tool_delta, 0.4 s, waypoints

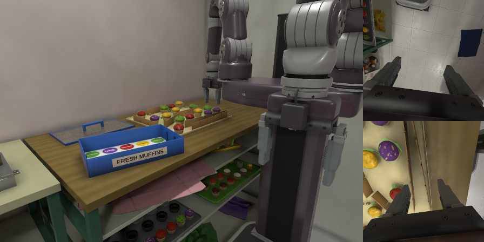R 157 232 1144, 0 100 -1, 76 -1 -65, 60. L 192 185 347, 0 100 0, 72 0 -69, 94. Base. Camera 358, 0 28 96, 100 2 0

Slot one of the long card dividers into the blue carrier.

R499500594501500500460 L500500500 B500500500
